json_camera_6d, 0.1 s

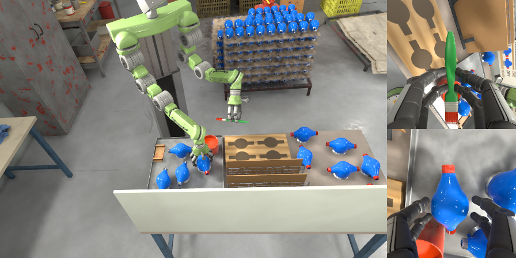R 55 192 1623, 12 68 72, -96 26 -8, 81, tips 19 -50 146, 18 47 147, -18 47 147, -18 -49 147. L 247 -54 1608, 0 98 20, -48 18 -86, 12, tips 18 12 146, 18 -16 146, -18 -11 145, -18 11 145. Base. Camera 1396, -12 -68 -73
{"right": {"position": [0.055, 0.192, 1.623], "rotation": [0.248, 0.685, -0.685, -0.961, 0.264, -0.085], "gripper": 0.081, "thumb": [0.019, -0.050, 0.146], "index": [0.018, 0.047, 0.147], "middle": [-0.018, 0.047, 0.147], "ring": [-0.018, -0.049, 0.147]}, "left": {"position": [0.247, -0.054, 1.608], "rotation": [0.875, 0.092, -0.476, -0.485, 0.175, -0.857], "gripper": 0.012, "thumb": [0.018, 0.012, 0.146], "index": [0.018, -0.016, 0.146], "middle": [-0.018, -0.011, 0.145], "ring": [-0.018, 0.011, 0.145]}, "base": [0.000, 0.000, 0.000]}

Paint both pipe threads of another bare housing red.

{"right": {"position": [0.030, 0.179, 1.594], "rotation": [0.176, 0.705, -0.687, -0.977, 0.213, -0.032], "gripper": 0.108, "thumb": [0.019, -0.064, 0.146], "index": [0.018, 0.063, 0.147], "middle": [-0.018, 0.063, 0.147], "ring": [-0.018, -0.063, 0.147]}, "left": {"position": [0.247, -0.054, 1.608], "rotation": [0.875, 0.092, -0.476, -0.484, 0.176, -0.857], "gripper": 0.000, "thumb": [0.018, -0.020, 0.126], "index": [0.018, 0.030, 0.114], "middle": [-0.018, 0.033, 0.112], "ring": [-0.018, -0.032, 0.114]}, "base": [0.000, 0.000, 0.000]}
